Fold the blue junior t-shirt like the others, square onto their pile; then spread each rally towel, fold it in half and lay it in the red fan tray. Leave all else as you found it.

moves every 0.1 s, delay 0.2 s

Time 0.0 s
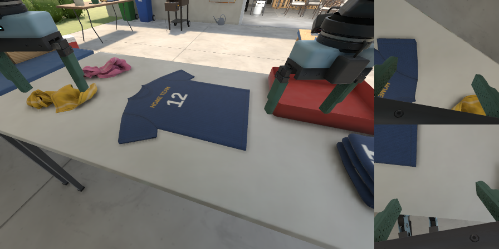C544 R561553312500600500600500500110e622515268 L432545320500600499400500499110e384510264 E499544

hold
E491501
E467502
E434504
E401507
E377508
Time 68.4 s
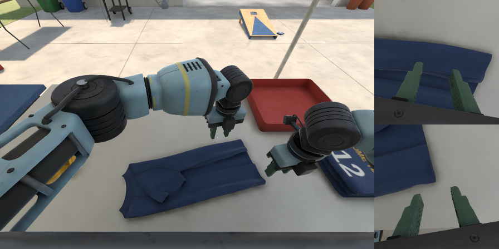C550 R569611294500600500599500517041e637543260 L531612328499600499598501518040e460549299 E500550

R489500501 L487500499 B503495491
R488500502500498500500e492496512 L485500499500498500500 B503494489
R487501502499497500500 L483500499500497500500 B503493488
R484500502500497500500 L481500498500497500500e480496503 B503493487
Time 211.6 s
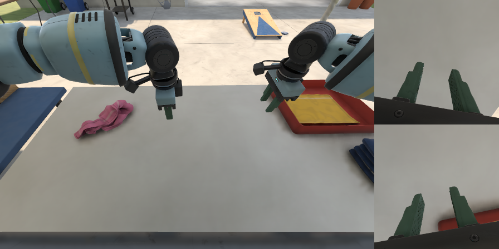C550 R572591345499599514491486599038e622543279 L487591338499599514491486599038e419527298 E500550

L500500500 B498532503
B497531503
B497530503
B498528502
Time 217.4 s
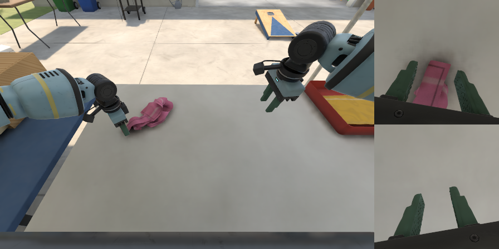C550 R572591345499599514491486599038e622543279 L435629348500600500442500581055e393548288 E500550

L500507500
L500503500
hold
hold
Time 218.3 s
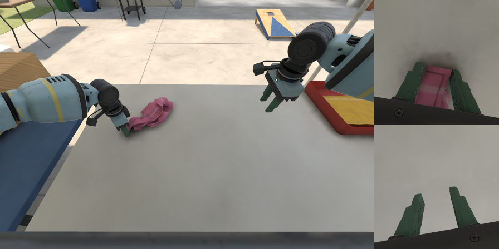C550 R572591346499599514491486599038e622543279 L435633348500600500442500582034e394550289 E500550

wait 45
L500500500500500500490
L500500500500500500490
L500500500500500500490
L500500500500500500490
hold
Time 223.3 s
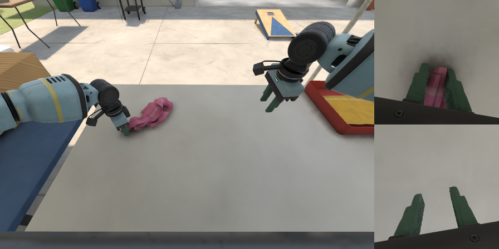C550 R572591346499599514491486599038e622543279 L435634348500600500442500582024e394550289 E500550

L500500500500500500503
L500500500500500500493
L500500500500500500492
L500500500500500500495
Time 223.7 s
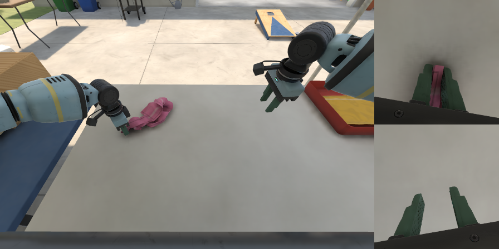C550 R572591346499599514491486599038e622543279 L435634348500600500442500582017e394550289 E500550

hold
hold
hold
hold
hold
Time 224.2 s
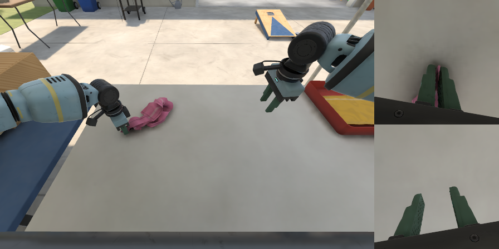C550 R572591346499599514491486599038e622543279 L435634348500600500442500582003e394550289 E500550

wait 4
L501497500
L501494500
L501490501500499500500
L501488501
L503484501500498500500
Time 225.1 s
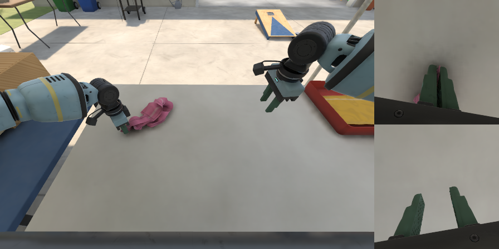C550 R572591346499599514491486599038e622543279 L435632348500600500442500582003e394550289 E500550

L504480500500498500500
L505474500500497500500
L506471500500496500500
L507469500499495500500e502482501
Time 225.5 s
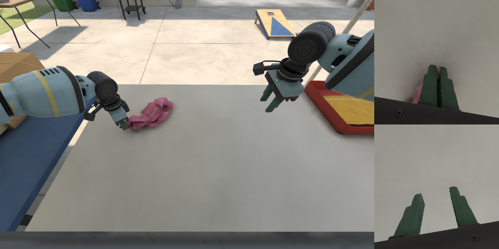C550 R572591346499599514491486599038e622543279 L436625348500600500440500580003e394547288 E500550

L509467500499493500500
L512466499500490500500
L514468498500487500500
L515468497500486500500
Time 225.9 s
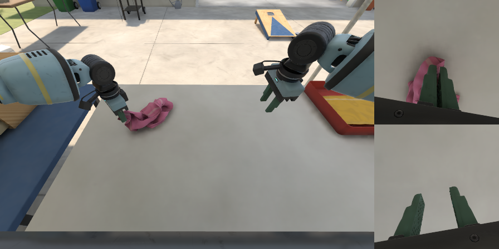C550 R572591346499599514491486599038e622543279 L439612349500600500434500575003e394540289 E500550

L517468497499487500500
L518468496499487500500e509483503
L519469495500486500500e509480502
L520469494500486500500
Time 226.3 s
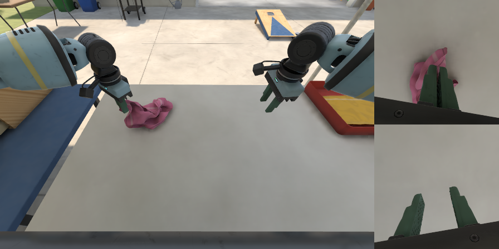C550 R572591346499599514491486599038e622543279 L444600348500600500422500563003e396534290 E500550

L520469495500486499500
L520470495500486499500
L519471494500486500500
L519471493500486500500
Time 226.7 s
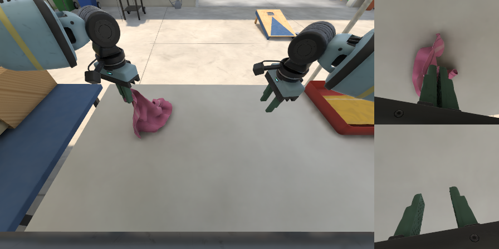C550 R572591345499599514491486599038e622543279 L454584345500600500410500543003e400526290 E500550

L519471494501486499500
L518472493501485499500e510483499
L518472493502484499500e509479496
L518472492503484499500e509480496
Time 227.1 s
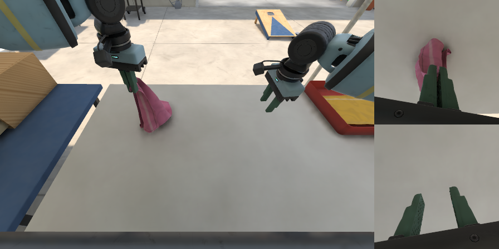C550 R572591345499599514491486599038e622543279 L462572343500600501403500523003e405520291 E500550

L518472491503484498500
L517473490502484498500
L517473489502484499500
L518474488502484499500
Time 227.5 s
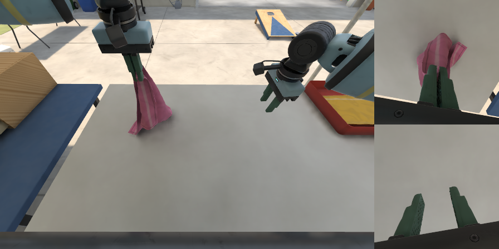C550 R572591345499599514491486599038e622543279 L470559339501600505400502499003e409511289 E500550

L518474487503485499500
L516476488503486499500
L515478489502486499500
L513482490501488499500e510485494
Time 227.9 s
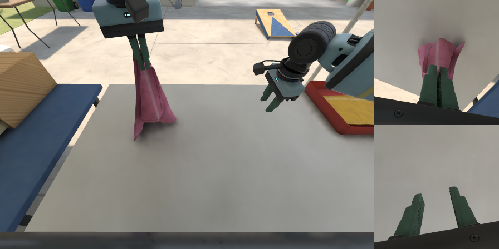C550 R572591345499599514491486599038e622543279 L477548334501600509403504476003e413504288 E500550

L511484491502490499500e508485493
L509488493502492499500
L507491494501494499500
L505493496500495499500
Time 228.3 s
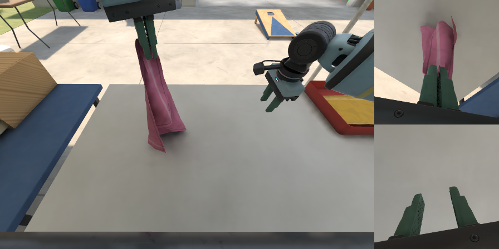C550 R572591345499599514491486599038e622543279 L483540330501599512408505460003e417498285 E500550

L503494497500497500500
L501497499500498500500
hold
L500501500
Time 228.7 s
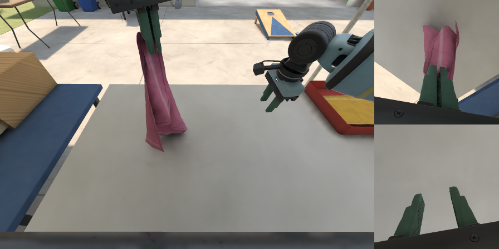C550 R572591345499599514491486599038e622543279 L485537328501599514412507452003e419496284 E500550

hold
hold
hold
hold
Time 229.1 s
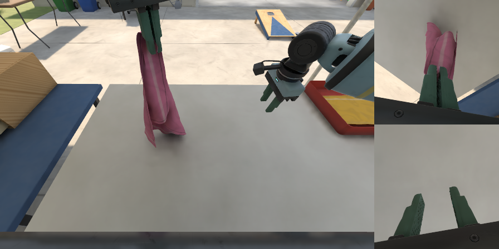C550 R572591345499599514491486599038e622543279 L486536328501599514413507451003e419496284 E500550

hold
hold
hold
hold
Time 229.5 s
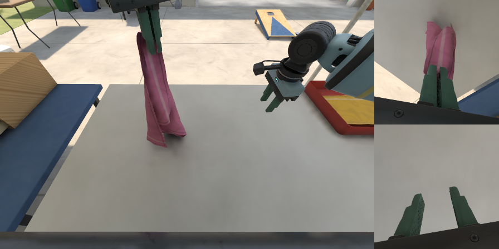C550 R572591345499599514491486599038e622543279 L486536328501599514413507451003e419496284 E500550

hold
hold
hold
hold
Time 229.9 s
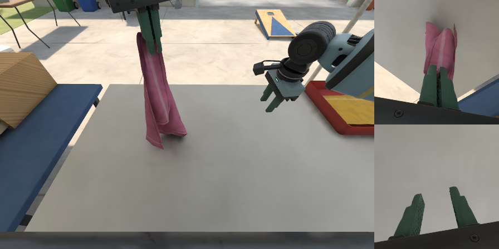C550 R572591345499599514491486599038e622543279 L486536328501599514413507451003e419496284 E500550

hold
hold
hold
hold
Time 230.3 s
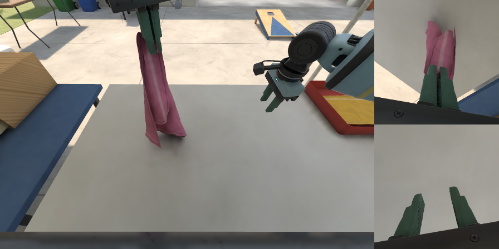C550 R572591345499599514491486599038e622543279 L486536328501599514413507451003e419496284 E500550

hold
hold
hold
hold
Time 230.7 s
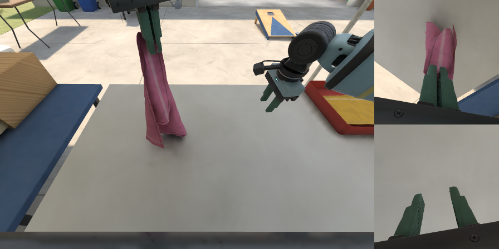C550 R572591345499599514491486599038e622543279 L486536328501599514413507451003e419496284 E500550

hold
hold
hold
hold
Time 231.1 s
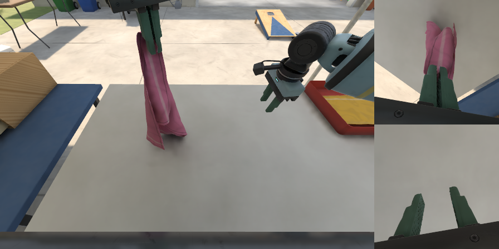C550 R572591345499599514491486599038e622543279 L486536328501599514413507451003e419496284 E500550

hold
hold
hold
hold
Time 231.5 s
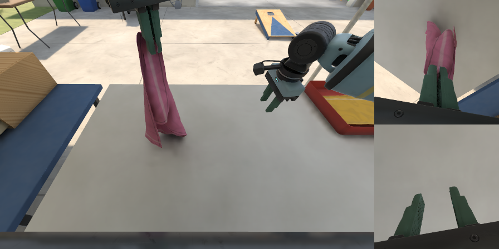C550 R572591345499599514491486599038e622543279 L486536328501599514413507451003e419496284 E500550

hold
hold
hold
hold
hold
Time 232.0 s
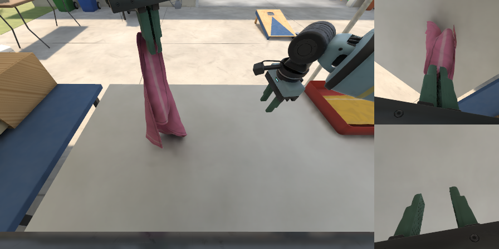C550 R572591345499599514491486599038e622543279 L486536328501599514413507451003e419496284 E500550

hold
hold
hold
hold
hold
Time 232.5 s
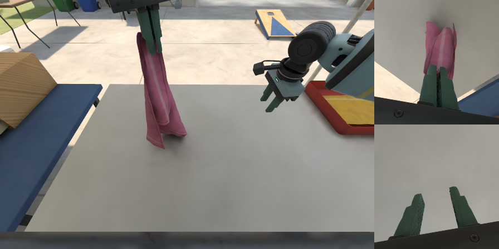C550 R572591345499599514491486599038e622543279 L486536328501599514413507451003e419496284 E500550

hold
hold
hold
hold
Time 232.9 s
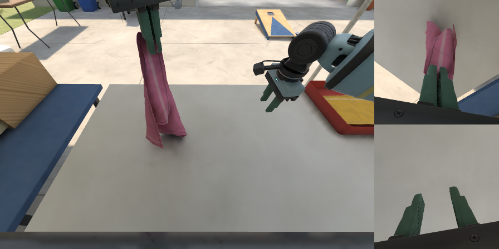C550 R572591345499599514491486599038e622543279 L486536328501599514413507451003e419496284 E500550

hold
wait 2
R499501499500500501500 L500499500
R497501498500500502500 L500498500501499500500
R496502497499500503500 L501497500501498500500
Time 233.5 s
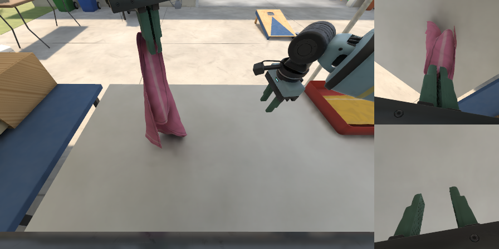C550 R572591345499599514491486599038e622543279 L486536328501599514413507451003e419496284 E500550

R495502496499500505503 L501497500501497500500
R492504494499500507500 L501496500501496499500
R490505492499500508500 L501495500501496499500
R488505491498500510500 L502493500501495499500
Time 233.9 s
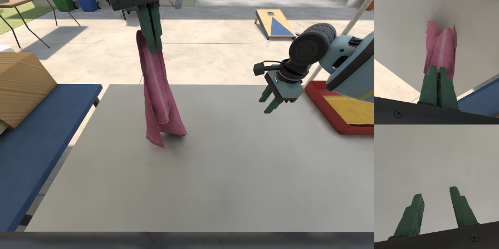C550 R570592344494599513492487599041e623544278 L486535328500599515414508449003e420495284 E500550

R487505490498501511500 L502493500501494499500
R487506490498501511500 L502492500501494499500
R487506490498500511500 L502492499501494499500
R487505490498500512500 L502493499501494498500
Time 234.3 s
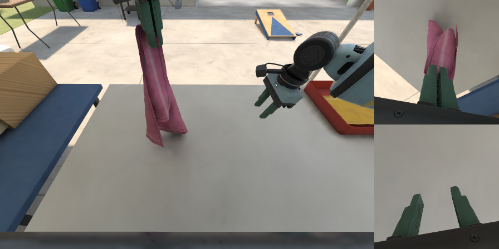C550 R565594341481598511494488599041e625547275 L487533328501599516418510443003e420494283 E500550

R487505490498500512500 L502493500501494498500
R486505490498500512500 L502493500501494499500
R487505490498500511500 L503493500501494499500
R487505490498500511500 L502493500501493499500
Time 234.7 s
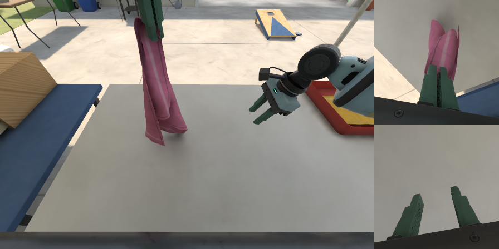C550 R559596336464593508496490599041e628551272 L487530328502598518424513436003e421492282 E500550

R487505490498500512500 L502492500501493499500
R487505490498500512500 L502492500501494499500
R487504490498500512500e505506492 L502493500502494499500
R487504489498500511500 L502493500502494499500
